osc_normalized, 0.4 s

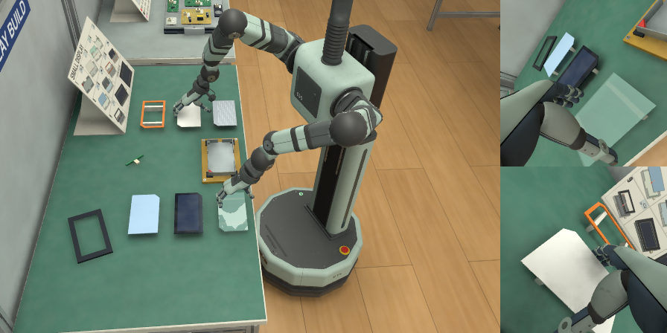R 417 -332 823, -13 5 -99, 92 -38 -14, 81, tips 13 -28 92, 18 106 93, 3 107 94, -11 107 91. L 475 169 879, -13 5 -99, -91 38 14, 81, tips 13 10 103, 18 -89 104, 3 -89 105, -11 -90 102. Base. Camera 912 1007 2004, -35 -60 -72, -89 46 4

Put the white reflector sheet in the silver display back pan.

[-0.002, 0.001, -0.008, 0.000, 0.000, 0.000, -1.00, 0.000, 0.000, 0.000, 0.000, 0.000, 0.000, 0.000, 0.000, 0.000, 0.000, 0.000, 0.000, 0.000, 0.000, 0.000, 0.000, 0.000, 0.000, -1.00, -0.003, 0.060, -0.028, 0.000, -0.063, -0.031, 0.000, -0.047, -0.025, 0.000, -0.028, -0.016, 0.000, 0.000, 0.000]
